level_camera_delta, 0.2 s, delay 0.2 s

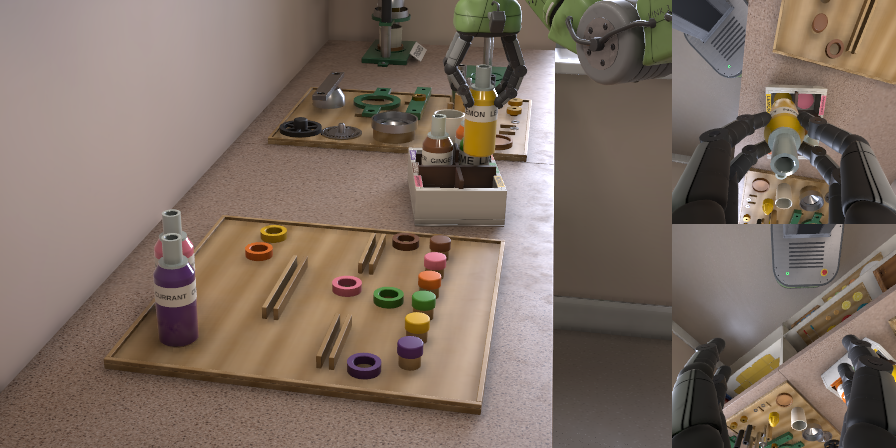R 481 371 1455, 0 100 0, -76 0 -65, 126, tips 18 -74 147, 18 74 147, -18 74 147, -18 -74 147. L 212 398 1373, 0 100 0, -100 0 1, 27, tips 19 21 147, 18 -22 146, -18 -21 146, -18 21 146. Base. Camera 591, 0 40 92, 100 0 0

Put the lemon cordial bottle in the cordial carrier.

R499500500 L504521502500500499486t499483494i500523491m500522491r500479492 B500500500
